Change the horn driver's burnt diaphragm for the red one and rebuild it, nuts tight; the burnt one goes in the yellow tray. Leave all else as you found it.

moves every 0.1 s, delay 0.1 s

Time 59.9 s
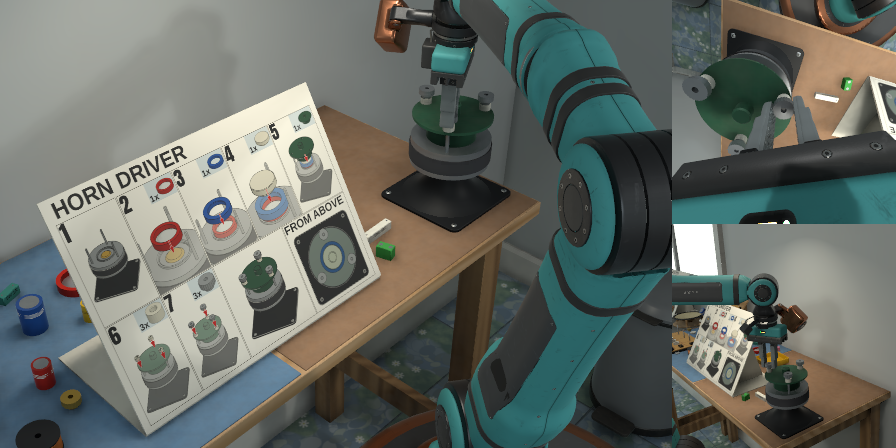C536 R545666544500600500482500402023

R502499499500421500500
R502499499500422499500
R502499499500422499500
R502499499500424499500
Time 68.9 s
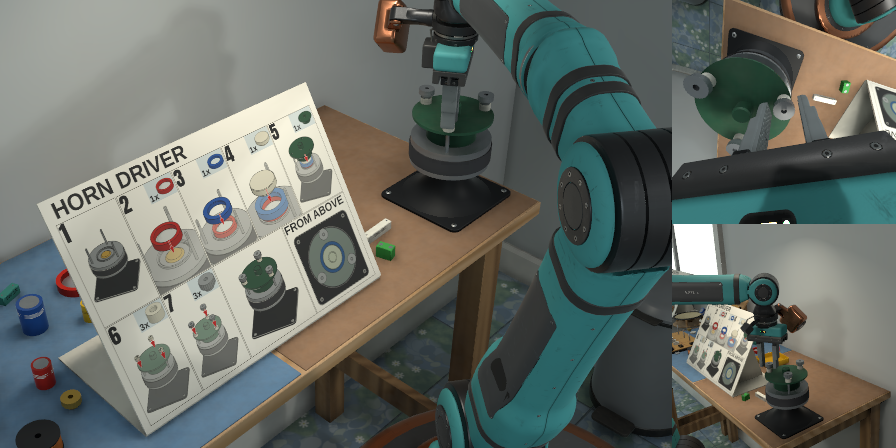C536 R545666544500600499456500410034

R501500499501579500500
R501499500501578500500
R500499500501578500500
R500499500500578500500
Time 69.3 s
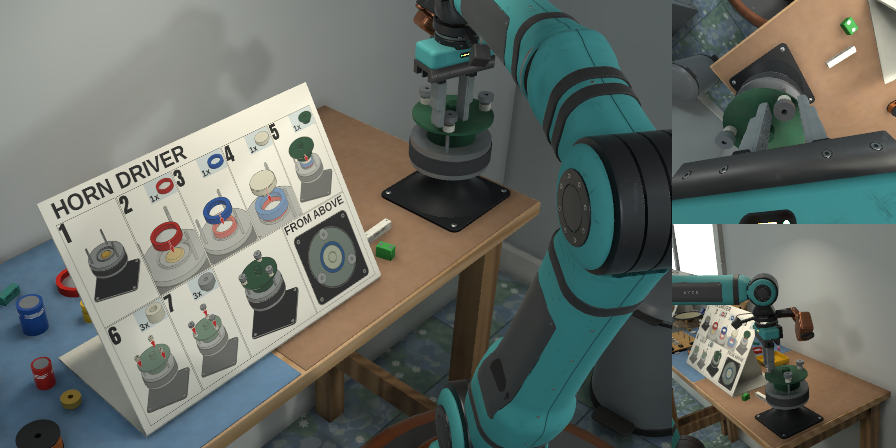C536 R545666543500600500407500463034

R500499499500578500500
R500499499500578500500
R501499499500578499500
R501499500500579499500
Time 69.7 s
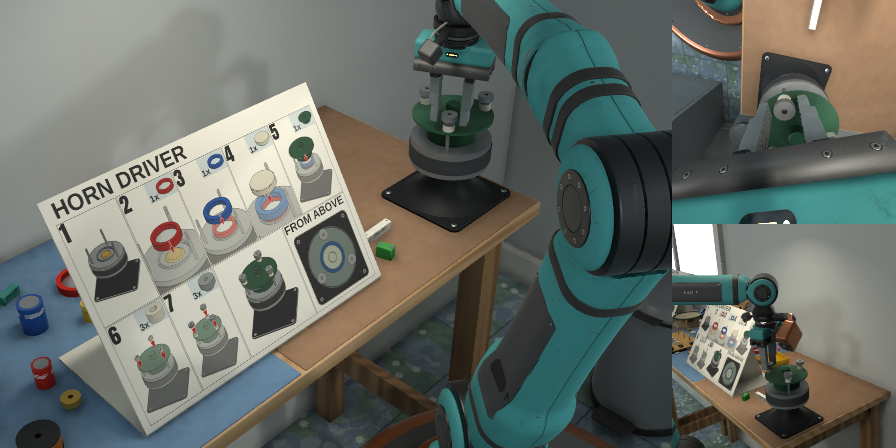C536 R545666543499600500410499544034

R501500500500579500500
R500500500500579500500
R500499500500578500500
R500499499500578500500
